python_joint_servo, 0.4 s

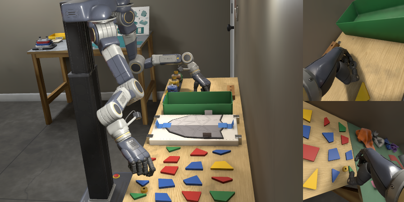R joints 55 45 43 58 2 -73 -58, 299 -718 72, 0 0 -100, 81 -58 0, 24, tips 16 20 106, 17 74 108, 6 44 74, -10 40 66, -22 39 60. L joints 47 16 -50 81 -142 63 142, 490 163 -4, -5 -7 -100, -81 59 0, 14, tips 17 -26 106, 17 -66 107, 6 -44 72, -10 -40 64, -21 -39 58. Torso joints 649. Base. Camera 537 -1763 775, -16 91 -38, 99 14 -8
right.servo_j([0.955, 0.779, 0.751, 1.014, 0.042, -1.267, -1.021])
right.gripper.move(0.024)
right.move_thumb(0.016, 0.020, 0.106)
right.move_index(0.017, 0.074, 0.108)
right.move_middle(0.006, 0.044, 0.074)
right.move_ring(-0.010, 0.040, 0.066)
right.move_little(-0.022, 0.039, 0.060)
left.servo_j([0.818, 0.279, -0.870, 1.405, -2.473, 1.106, 2.473])
left.gripper.move(0.014)
left.move_thumb(0.017, -0.026, 0.106)
left.move_index(0.017, -0.066, 0.107)
left.move_middle(0.006, -0.044, 0.072)
left.move_ring(-0.010, -0.040, 0.064)
left.move_little(-0.021, -0.039, 0.058)
torso.move(0.649)
base.move(0.000, 0.000, 0.000)

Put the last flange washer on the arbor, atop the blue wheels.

right.move_thumb(0.016, 0.019, 0.107)
right.move_little(-0.021, 0.039, 0.060)
left.gripper.move(0.000)
left.move_thumb(0.018, -0.030, 0.105)
left.move_index(0.018, -0.062, 0.107)
left.move_middle(0.006, -0.044, 0.068)
left.move_ring(-0.010, -0.040, 0.059)
left.move_little(-0.020, -0.039, 0.055)
